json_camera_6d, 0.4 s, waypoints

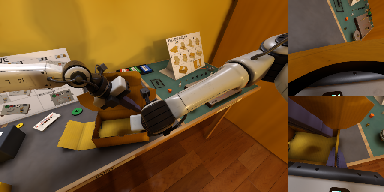R 11 127 489, -7 31 95, 99 -10 11, 8. L -29 54 471, 58 44 69, 79 -50 -35, 0. Base. Camera 457, 0 -76 -65
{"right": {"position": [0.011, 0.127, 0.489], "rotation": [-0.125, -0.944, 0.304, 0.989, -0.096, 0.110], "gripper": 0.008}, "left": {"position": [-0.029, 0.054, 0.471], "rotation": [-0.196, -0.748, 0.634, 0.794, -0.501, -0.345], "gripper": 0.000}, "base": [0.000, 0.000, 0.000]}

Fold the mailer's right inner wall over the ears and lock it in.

{"right": {"position": [0.012, 0.134, 0.493], "rotation": [-0.126, -0.939, 0.321, 0.989, -0.094, 0.114], "gripper": 0.006}, "left": {"position": [-0.003, 0.059, 0.482], "rotation": [-0.202, -0.749, 0.631, 0.792, -0.504, -0.346], "gripper": 0.000}, "base": [0.000, 0.000, 0.000]}
